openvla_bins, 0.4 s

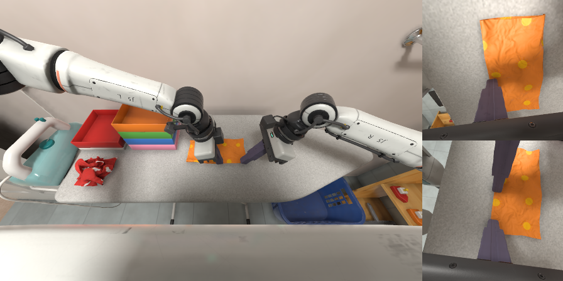R 119 69 496, -43 52 74, 0 -82 57, 0. L 28 70 496, 29 55 78, 0 -82 57, 0. Base. Head 0 55. Camera 1343, 0 -57 -82

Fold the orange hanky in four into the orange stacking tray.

128 128 128 128 128 128 1 119 128 128 128 119 134 0 128 128 128 128 128
